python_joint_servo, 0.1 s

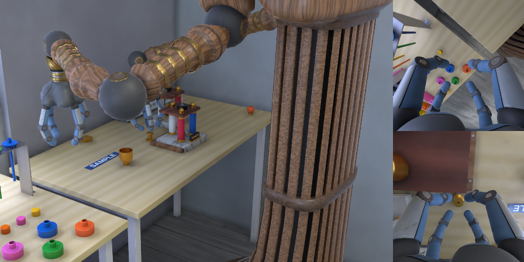R joints 21 72 -101 76 84 -83 3, 675 -40 71, -20 -2 -98, 57 81 -14, 49, tips 0 -34 178, 34 0 179, 0 34 178, -34 0 179. L joints 100 77 -90 123 79 -97 112, 446 560 268, 0 0 -100, 0 -100 0, 69, tips 0 45 179, 44 0 179, 0 -44 179, -44 0 179. Torso joints 382. Base. Camera -778 1442 874, 58 -72 -37, -77 -63 2
right.servo_j([0.368, 1.255, -1.763, 1.332, 1.462, -1.443, 0.058])
right.gripper.move(0.049)
right.move_thumb(0.000, -0.034, 0.178)
right.move_index(0.034, 0.000, 0.179)
right.move_middle(0.000, 0.034, 0.178)
right.move_ring(-0.034, 0.000, 0.179)
left.servo_j([1.743, 1.352, -1.573, 2.150, 1.379, -1.687, 1.962])
left.gripper.move(0.069)
left.move_thumb(0.000, 0.045, 0.179)
left.move_index(0.044, 0.000, 0.179)
left.move_middle(0.000, -0.044, 0.179)
left.move_ring(-0.044, 0.000, 0.179)
torso.move(0.382)
base.move(0.000, 0.000, 0.000)

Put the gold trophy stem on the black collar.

right.servo_j([0.366, 1.253, -1.763, 1.329, 1.460, -1.442, 0.056])
right.gripper.move(0.047)
right.move_thumb(0.000, -0.033, 0.178)
right.move_index(0.032, 0.000, 0.179)
right.move_middle(0.000, 0.032, 0.178)
right.move_ring(-0.031, 0.000, 0.179)
left.gripper.move(0.070)
left.move_index(0.045, 0.000, 0.179)
left.move_middle(0.000, -0.045, 0.179)
